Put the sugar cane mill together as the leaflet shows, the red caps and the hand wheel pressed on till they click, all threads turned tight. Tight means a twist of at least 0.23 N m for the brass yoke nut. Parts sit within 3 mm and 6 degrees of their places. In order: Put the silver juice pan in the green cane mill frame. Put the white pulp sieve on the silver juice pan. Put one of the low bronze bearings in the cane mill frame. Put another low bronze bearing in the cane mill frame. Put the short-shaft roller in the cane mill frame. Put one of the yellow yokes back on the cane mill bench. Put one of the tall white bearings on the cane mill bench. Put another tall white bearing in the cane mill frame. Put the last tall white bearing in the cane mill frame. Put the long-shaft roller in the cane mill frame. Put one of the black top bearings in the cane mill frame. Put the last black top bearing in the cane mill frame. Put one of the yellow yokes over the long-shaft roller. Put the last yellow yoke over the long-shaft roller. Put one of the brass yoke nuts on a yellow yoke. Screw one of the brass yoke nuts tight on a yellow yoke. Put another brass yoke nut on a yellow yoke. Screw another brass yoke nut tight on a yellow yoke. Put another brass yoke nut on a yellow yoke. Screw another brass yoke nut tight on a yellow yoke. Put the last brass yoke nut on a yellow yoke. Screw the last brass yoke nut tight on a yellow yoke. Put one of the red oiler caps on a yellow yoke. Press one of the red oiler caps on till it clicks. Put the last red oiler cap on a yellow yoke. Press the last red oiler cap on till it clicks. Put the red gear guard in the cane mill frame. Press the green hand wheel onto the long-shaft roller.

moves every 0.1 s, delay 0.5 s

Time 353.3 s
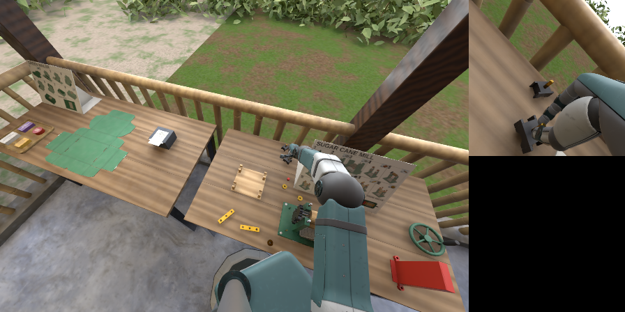C557 R582704378500600500523500597000t515538624i516557625m507544567e563595283 E568557

Rt500499500i500499500
Rt500498500i500502500
Rt500496500i499504500
Rt500492500i499508500m500500502
Ri499506500m500499503
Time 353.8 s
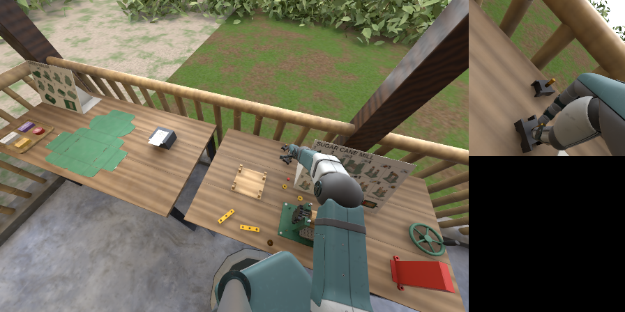C557 R582705378500600500523500597000t515538624i516557625m507544566e563595283 E568557

Rt500495500m500498504
Rm500499504
Rm500500502
Rm500500502
Rm500501502
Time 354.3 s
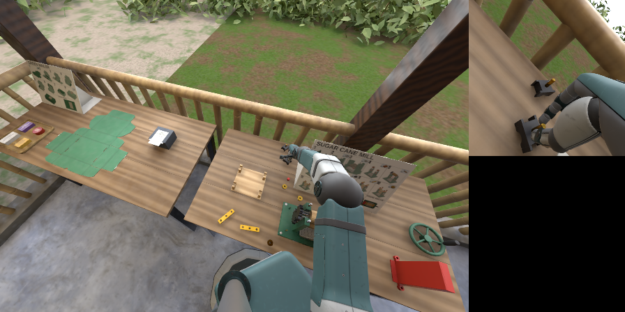C557 R582705378500600500523500597002t515535625i516559625m507544566e563595283 E568557

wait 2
Rm499501501
R501500500
hold
Rm500500501
hold
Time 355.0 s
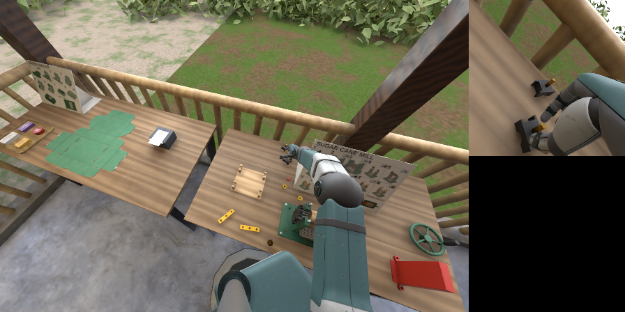C557 R582705378500600500523500597010t515529625i515565625m507543573e563595283 E568557

hold
Rt500506500i500495500
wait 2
Rt500505500i500495500
Rt500505500i500495500
Rt500505500i500495500
Ri500496500
Rt501504498i501495498m500500499
Rt501508497i501492497m500500497
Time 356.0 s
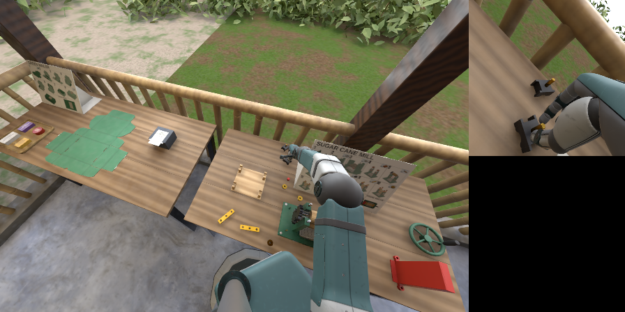C557 R582705378500600500523500597003t515534625i515560625m506543574e563595283 E568557

Rt501510496i502490496
R500497500m500500497
R500494500t501510497m500500497
R500493500m500500497
Rm500500497
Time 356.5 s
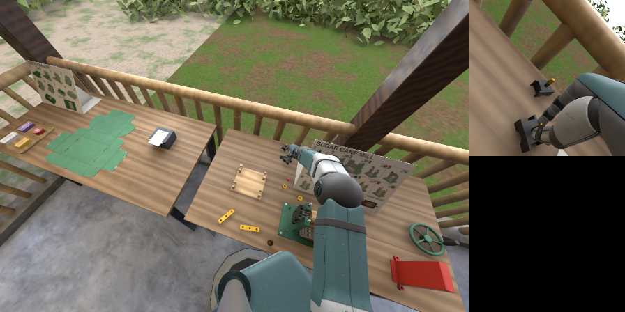C557 R582705378500600500523500597000t515537625i516557626m506543574e563595283 E568557

hold
Rm500500497
hold
R500493499
R500483498m500500497
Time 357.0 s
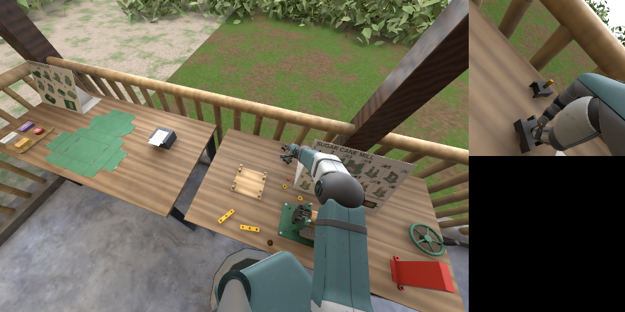C557 R582703378500600500523500597000t515538624i516556626m506544570e563594283 E568557

R499472496
R498463492
R497457487m500501498
R497453484
R497451483
R496451482
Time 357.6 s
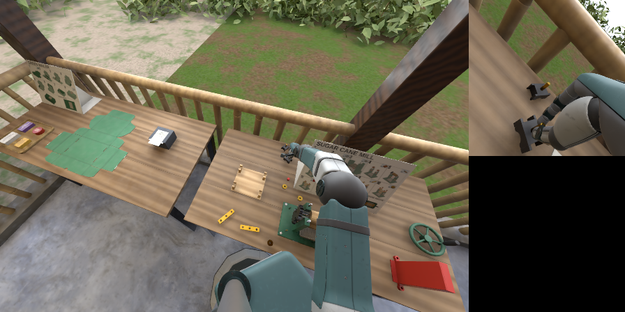C557 R582700377500600500523500597000t515538624i516556626m506544566e563591282 E568557

R496452482
R496451482
R497452483
R497455484
R497462486
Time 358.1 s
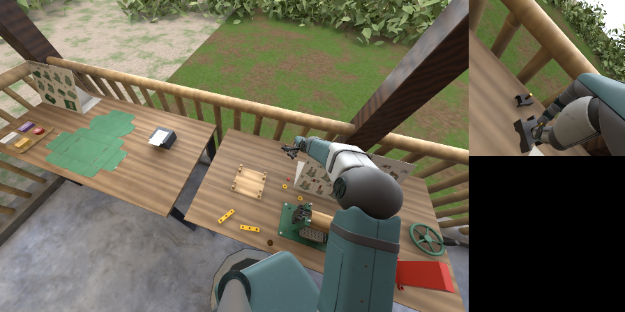C557 R580677371500600501523499597000t515538624i516556626m506545563e561571274 E568557

R498472489
R499483494
R500493498
hold
hold
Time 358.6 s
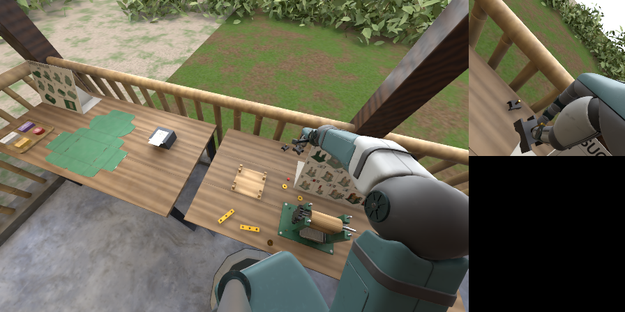C557 R579654362500600500523499597000t515538624i516556626m506545562e558552260 E568557

B500500496
B500500486
B500500471
B500500457
R502500499 B500500445
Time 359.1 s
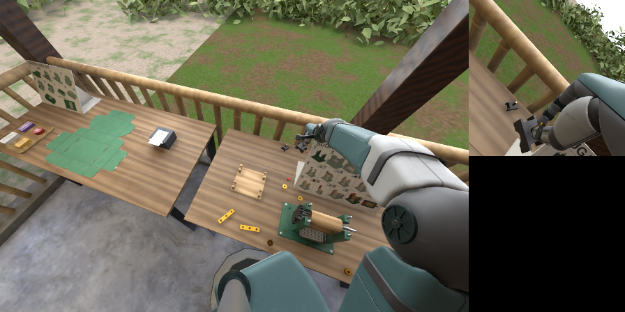C557 R578643358500600500523500597000t515538624i516556626m506545562e557548254 E568557

B500500436
B500500429
B500500427
B500500428
R501499500500500500500 B500500433
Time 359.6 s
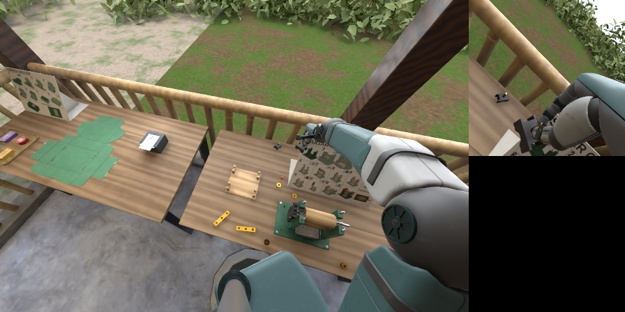C557 R578643358500600500523500597000t515538624i516556626m506545562e558548254 E568557

B500500441
R500500499 B500500451
R499500499 B500500464
B500500478
R499499500 B499500492
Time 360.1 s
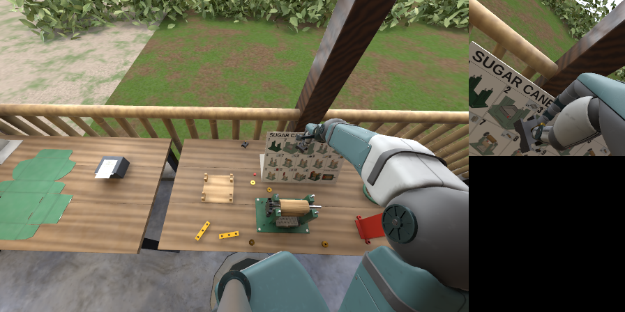C557 R578643358500600500523500597000t515538624i516556626m506545562e557548254 E568557

R499500501 B494500499
R499500500 B486500501
B477500501
B468500501
B460500501
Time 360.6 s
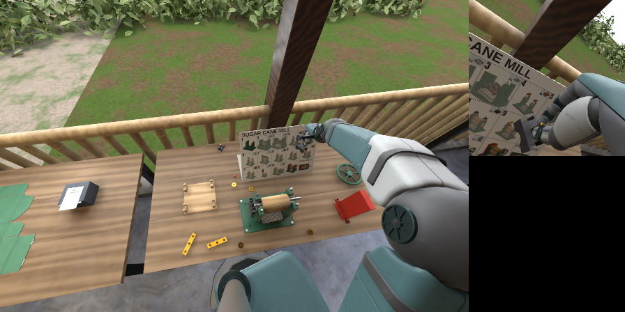C557 R578643358500600500523500597000t515538624i516556626m506545562e556548255 E568557

B453500501
B447500501
Rt502510497 B441500501
B436500502
B433500502
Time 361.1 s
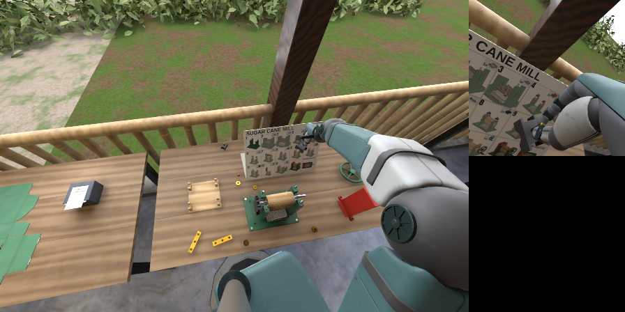C557 R578644358500600500523500597000t515538624i516556626m506545562e556548254 E568557

B431500502
B430500501
B429500501
B430500501
B432500501
